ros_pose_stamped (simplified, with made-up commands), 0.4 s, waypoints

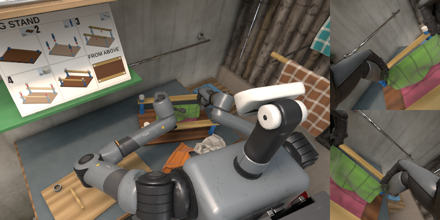R 561 -197 970, 31 -2 -95, 95 -8 31, 0, tips 15 39 122, 24 49 124, 6 49 124, -13 48 121. L 592 -4 968, 30 -9 -95, -91 27 -31, 0, tips 17 -47 122, 25 -59 124, 6 -55 125, -13 -51 121. Base. Camera -119 312 1730, 64 -30 -71, -36 -93 7
right_pose: {position: {x: 0.5612, y: -0.1966, z: 0.9698}, orientation: {x: 0.728, y: 0.667, z: 0.109, w: 0.116}}
right_gripper: {position: 0.0000}
right_thumb: {thumb_x: 0.0149, thumb_y: 0.0387, thumb_z: 0.1224}
right_index: {index_x: 0.0236, index_y: 0.0488, index_z: 0.1244}
right_middle: {middle_x: 0.0056, middle_y: 0.0491, middle_z: 0.1239}
right_ring: {ring_x: -0.0126, ring_y: 0.0477, ring_z: 0.1212}
left_pose: {position: {x: 0.5924, y: -0.0042, z: 0.9675}, orientation: {x: -0.589, y: 0.793, z: -0.125, w: 0.094}}
left_gripper: {position: 0.0000}
left_thumb: {thumb_x: 0.0168, thumb_y: -0.0469, thumb_z: 0.1224}
left_index: {index_x: 0.0246, index_y: -0.0586, index_z: 0.1238}
left_middle: {middle_x: 0.0056, middle_y: -0.0547, middle_z: 0.1250}
left_ring: {ring_x: -0.0130, ring_y: -0.0514, ring_z: 0.1213}
base: {forward: 0.0000, left: 0.0000, turn_left: 0.000}

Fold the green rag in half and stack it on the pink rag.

right_pose: {position: {x: 0.5410, y: -0.1941, z: 0.9473}, orientation: {x: 0.731, y: 0.664, z: 0.105, w: 0.118}}
right_thumb: {thumb_x: 0.0207, thumb_y: 0.0652, thumb_z: 0.1103}
right_index: {index_x: 0.0227, index_y: 0.0313, index_z: 0.1165}
right_middle: {middle_x: 0.0056, middle_y: 0.0419, middle_z: 0.1202}
right_ring: {ring_x: -0.0129, ring_y: 0.0476, ring_z: 0.1212}
left_pose: {position: {x: 0.5724, y: -0.0003, z: 0.9450}, orientation: {x: -0.589, y: 0.793, z: -0.125, w: 0.094}}
left_gripper: {position: 0.0003}
left_thumb: {thumb_x: 0.0208, thumb_y: -0.0718, thumb_z: 0.1094}
left_index: {index_x: 0.0230, index_y: -0.0455, index_z: 0.1187}
left_middle: {middle_x: 0.0056, middle_y: -0.0443, middle_z: 0.1207}
left_ring: {ring_x: -0.0127, ring_y: -0.0514, ring_z: 0.1213}
base: {forward: -0.0001, left: 0.0000, turn_left: 0.000}
